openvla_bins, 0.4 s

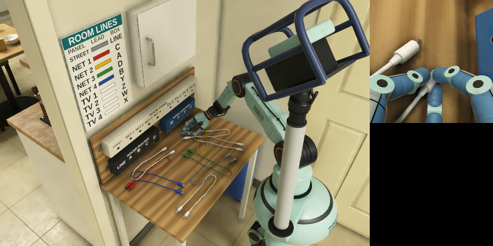R 7 50 1777, -78 58 25, -46 -79 40, 9, tips 0 -10 146, 9 5 147, -11 12 146. Base. Camera 1200, -1 -76 -64

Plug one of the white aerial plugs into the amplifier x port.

128 118 119 128 128 128 0 128 131 127 127 127 128 128 128 128 128 128 128
